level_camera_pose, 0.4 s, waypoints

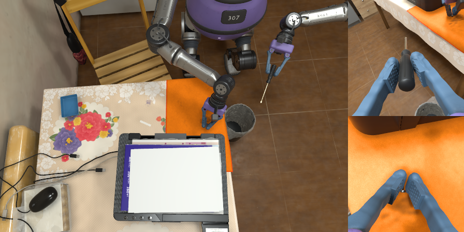R 118 1123 342, -26 84 -49, -88 0 47, 2. L 383 1016 536, -33 37 -87, -93 0 36, 15. Camera 1142, -2 95 32, 100 2 0
R529781335474584451412500547002 L596754384467537413407500536015

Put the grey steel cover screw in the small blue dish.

R529781343490598481412500548002 L596754384467537413407500536000
